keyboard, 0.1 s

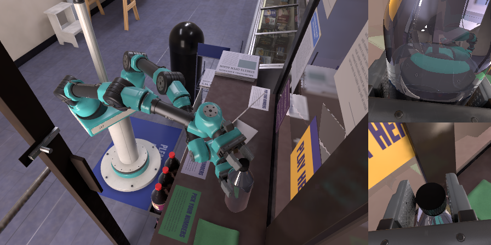R 189 598 378, 54 21 -81, -84 4 -55, 41. L 202 741 361, 35 -9 -93, -93 6 -35, 79. Camera 1801, 1 74 67, 100 -1 0

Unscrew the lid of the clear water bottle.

R> r1 s1 x40 L> x10
